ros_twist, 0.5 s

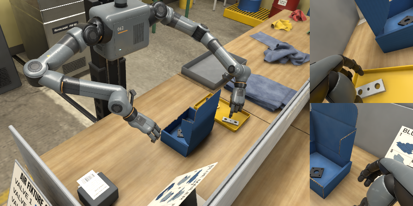R 519 -227 979, -10 34 -94, 96 27 -1, 53, tips 17 12 123, 27 81 125, 6 81 125, -16 81 121. L 644 286 888, 0 -1 -100, -62 78 -1, 49, tips 17 -2 123, 28 -91 125, 6 -43 74, -13 -40 66. Base. Camera 1059 -769 1804, -53 55 -65, 69 72 5

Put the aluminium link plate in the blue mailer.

right_twist: {linear: {x: 0.000, y: 0.000, z: 0.000}, angular: {x: 0.00, y: 0.00, z: 0.00}}
right_gripper: {position: 0.053}
right_thumb: {thumb_x: 0.000, thumb_y: 0.000, thumb_z: 0.000}
right_index: {index_x: 0.000, index_y: 0.000, index_z: 0.000}
right_middle: {middle_x: 0.000, middle_y: 0.000, middle_z: 0.000}
right_ring: {ring_x: 0.000, ring_y: 0.000, ring_z: 0.000}
left_twist: {linear: {x: 0.051, y: 0.025, z: -0.019}, angular: {x: 0.00, y: 0.01, z: -0.20}}
left_gripper: {position: 0.049}
left_thumb: {thumb_x: 0.000, thumb_y: 0.000, thumb_z: 0.000}
left_index: {index_x: 0.000, index_y: 0.000, index_z: 0.000}
left_middle: {middle_x: 0.000, middle_y: 0.000, middle_z: 0.000}
left_ring: {ring_x: 0.000, ring_y: 0.000, ring_z: 0.000}
cmd_vel: {linear: {x: 0.000, y: 0.000}, angular: {z: 0.000}}
